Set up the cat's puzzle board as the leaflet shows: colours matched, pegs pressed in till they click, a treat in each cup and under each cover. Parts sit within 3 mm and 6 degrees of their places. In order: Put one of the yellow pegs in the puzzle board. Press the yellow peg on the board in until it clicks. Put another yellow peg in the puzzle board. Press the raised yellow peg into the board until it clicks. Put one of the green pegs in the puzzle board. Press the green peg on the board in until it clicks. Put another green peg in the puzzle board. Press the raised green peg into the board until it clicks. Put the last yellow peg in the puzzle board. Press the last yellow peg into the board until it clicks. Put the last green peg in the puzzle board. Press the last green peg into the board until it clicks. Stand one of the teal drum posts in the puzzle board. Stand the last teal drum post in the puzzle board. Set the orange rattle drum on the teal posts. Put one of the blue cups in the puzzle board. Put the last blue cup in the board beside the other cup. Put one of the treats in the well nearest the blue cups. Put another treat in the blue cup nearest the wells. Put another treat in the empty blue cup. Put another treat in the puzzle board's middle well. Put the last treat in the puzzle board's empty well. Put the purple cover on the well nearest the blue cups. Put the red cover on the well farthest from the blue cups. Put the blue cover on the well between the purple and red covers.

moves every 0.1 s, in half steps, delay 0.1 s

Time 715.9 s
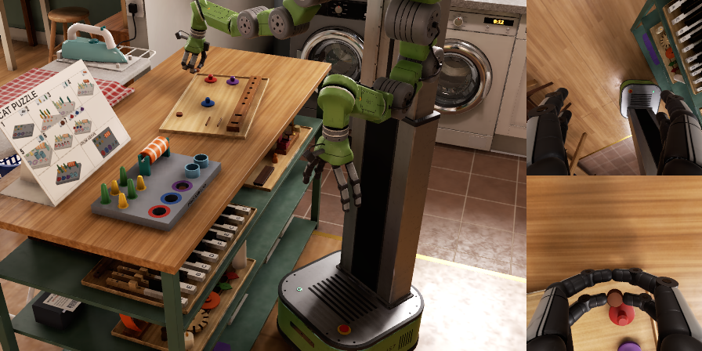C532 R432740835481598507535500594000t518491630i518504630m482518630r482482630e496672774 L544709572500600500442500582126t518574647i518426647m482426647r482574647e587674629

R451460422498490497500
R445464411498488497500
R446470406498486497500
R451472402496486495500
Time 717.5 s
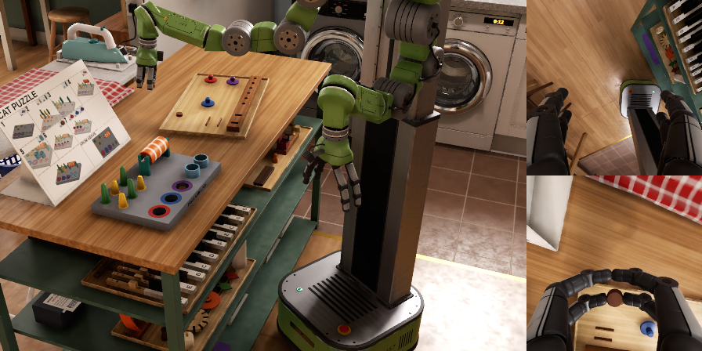C532 R402722750488599498497501600000t518491630i518504630m482518630r482482630e484672737 L544709571500600500442500582126t518574647i518426647m482426647r482574647e587674629

R506490385499484498500
R509490386500484500500
R514492386500484500500
R517492387500484500500
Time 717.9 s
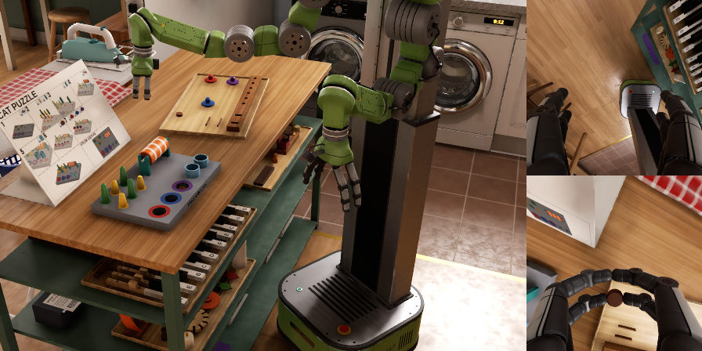C532 R403720726489599497485501599000t518491630i518504630m482518630r482482630e485673727 L544709571500600500442500582126t518574647i518426647m482426647r482574647e587674629

R520492387500486500500
R521492389500486500500
R525496388500484500500
R528498388498484501500
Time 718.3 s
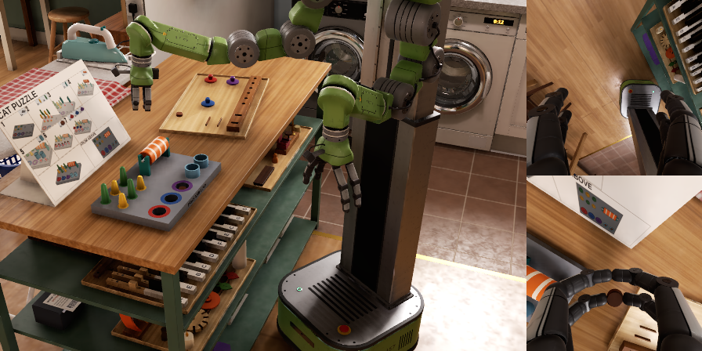C532 R406719702489599497475500597000t518491630i518504630m482518630r482482630e487674717 L544709571500600500442500582126t518574647i518426647m482426647r482574647e587674629

R531498389498484501500
R533498392498484501500
R535500393500484503500
R535504393500484503500
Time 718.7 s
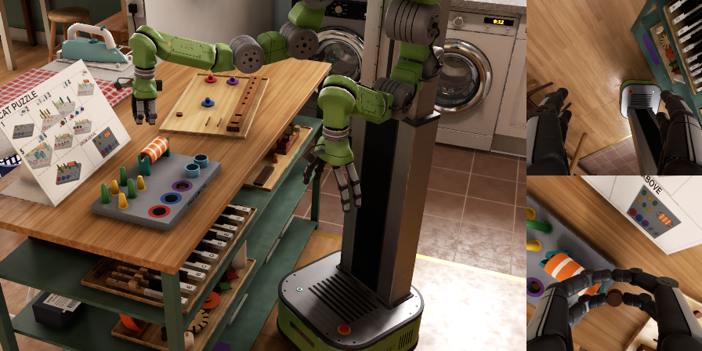C532 R412719678488599496463500593000t518491630i518504630m482518630r482482630e490674707 L544709571500600500442500582126t518574647i518426647m482426647r482574647e587674629

R536504392497484502500
R539506393497484502500
R540510394498486504500
R540512394498486504500
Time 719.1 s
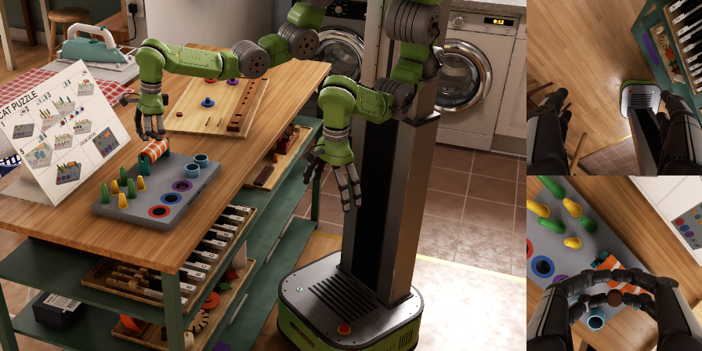C532 R420721655487599494453499588000t518491630i518504630m482518630r482482630e493675698 L544709571500600500442500582126t518574647i518426647m482426647r482574647e587674629

R541518396495486504500
R541522399495486504500
R542530400495486504500
R539538405495486504500
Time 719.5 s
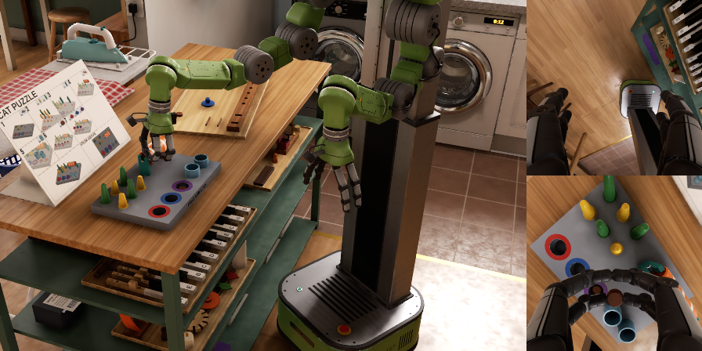C532 R429726630485598491443499582000t518491630i518504630m482518630r482482630e496675686 L544709571500600500442500582126t518574647i518426647m482426647r482574647e587674629

R534546419495490504500
R530550437495492504500
R521550459497494502500
R511544479497496502500
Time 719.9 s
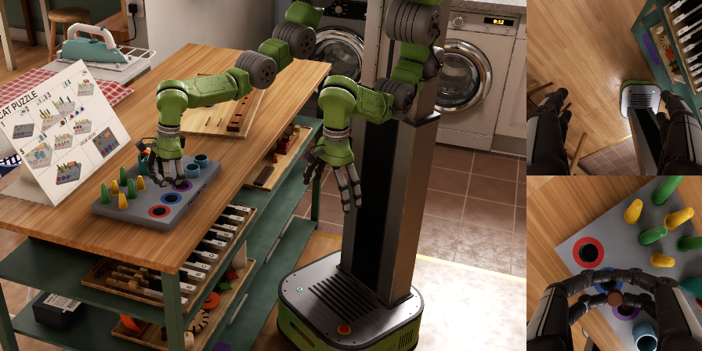C532 R435735616484598489438499579000t518491630i518504630m482518630r482482630e498675680 L544709571500600500442500582126t518574647i518426647m482426647r482574647e587674629

R504534492
R502522499
R500510503t500502499
hold
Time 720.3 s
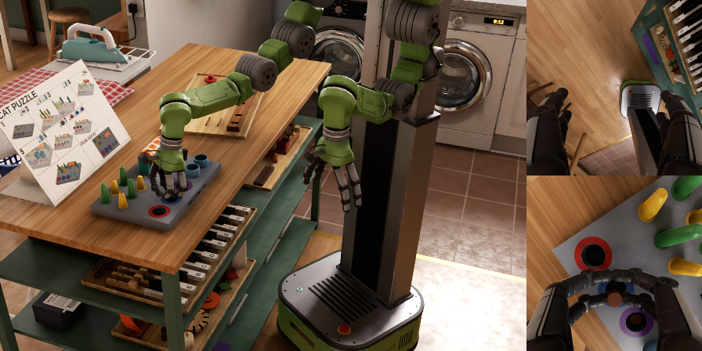C532 R435742613484598488438500578000t518491630i518504630m482518630r482482630e498677678 L544709571500600500442500582126t518574647i518426647m482426647r482574647e587674629

hold
hold
R502498503
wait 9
R500504503
R498510504
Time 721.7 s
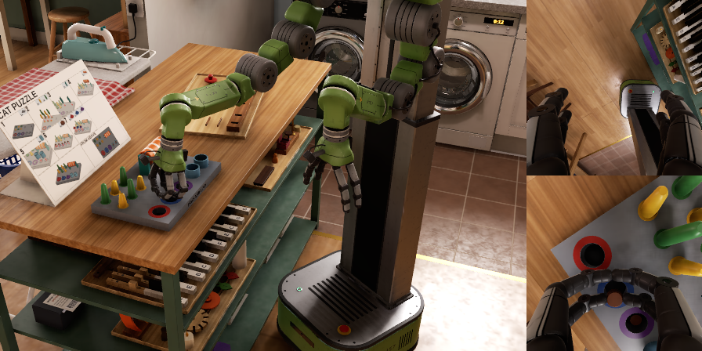C532 R435742614484598487438500578000t518491630i518504630m482518630r482482630e498677678 L544709571500600500442500582126t518574647i518426647m482426647r482574647e587674629

R498510504
R500508503
R501506502
hold
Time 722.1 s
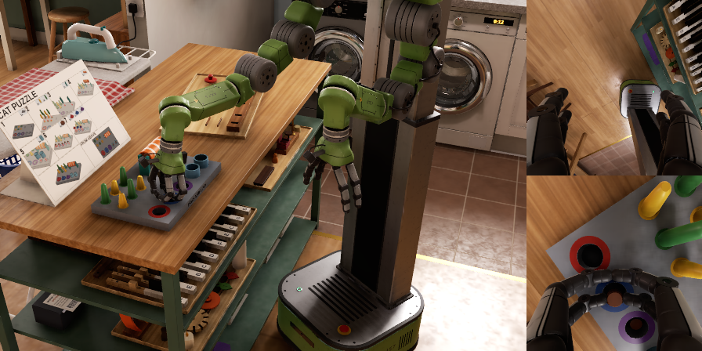C532 R435744614484598487438500578000t518491630i518504630m482518630r482482630e498677678 L544709571500600500442500582126t518574647i518426647m482426647r482574647e587674629

hold
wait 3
R499498506
hold
hold
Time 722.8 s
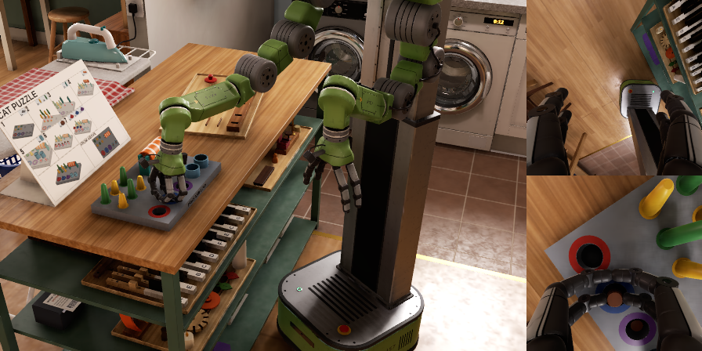C532 R435745614484598487438500578000t518491630i518504630m482518630r482482630e498677678 L544709571500600500442500582126t518574647i518426647m482426647r482574647e587674629

hold
R502500503
Rt500500499i500499499r500502499
Rt500493501i500508501m500502500r500498500
Rt500484501i500520501m500508500r500492500
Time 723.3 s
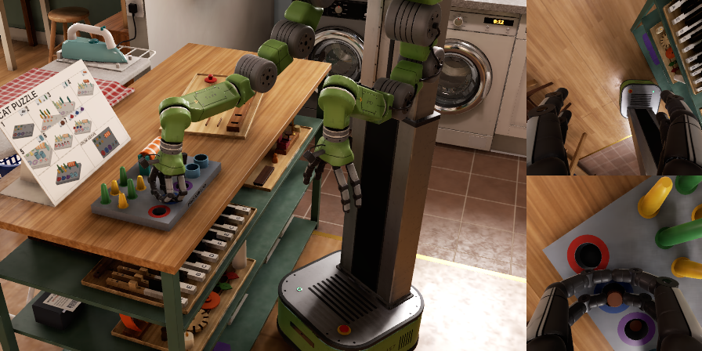C532 R435745614484598487438500578000t518491630i518504630m482518630r482482630e498678679 L544709571500600500442500582126t518574647i518426647m482426647r482574647e587674629

Rt500480502i500525501m500510501r500489501
Rm500509501
hold
Rt500498500m500502500r500498500
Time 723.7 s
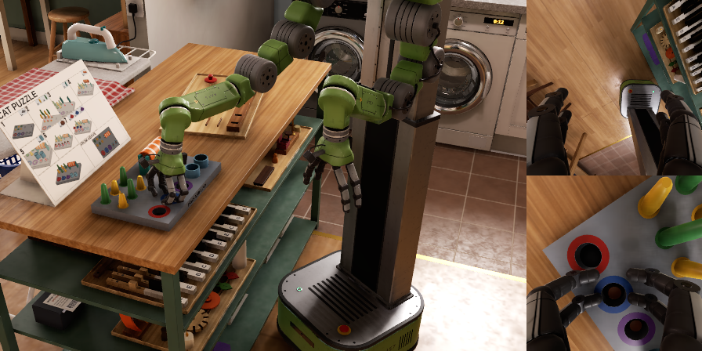C532 R435745614484598487438500578038t518472632i518526631m482527631r482473631e498678679 L544709571500600500442500582126t518574647i518426647m482426647r482574647e587674629

Ri500500499
Rt500501499
Ri500499500
R501496502
R501494502
R501488502
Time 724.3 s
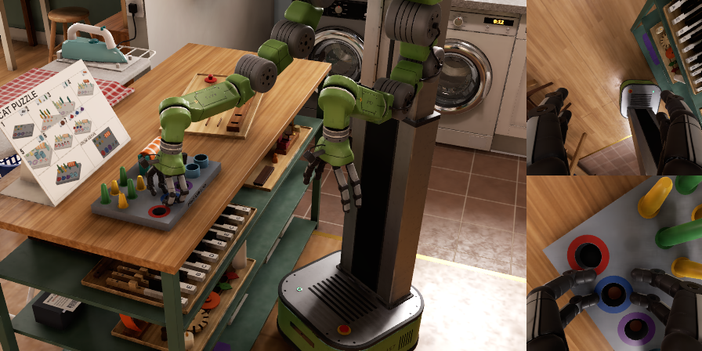C532 R435745614484598487438500578042t518471631i518529631m482529631r482471631e498677679 L544709571500600500442500582126t518574647i518426647m482426647r482574647e587674629

R502482503
R502474503
R501466504
R498454507
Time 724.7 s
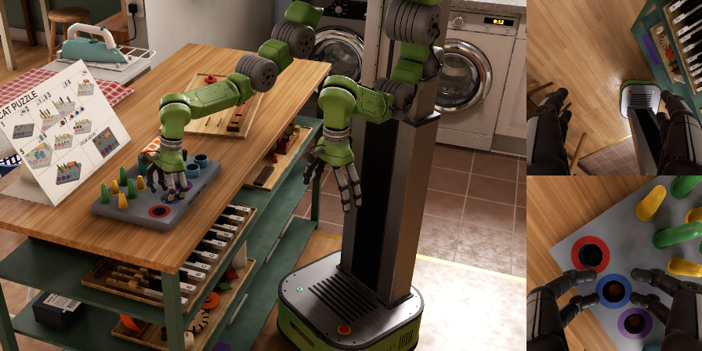C532 R435742614484598487438500578042t518471631i518529631m482529631r482471631e498677679 L544709571500600500442500582126t518574647i518426647m482426647r482574647e587674629

R494440522500504500500
R489434541502510499500
R480438570502514499500
R473448593502518499500
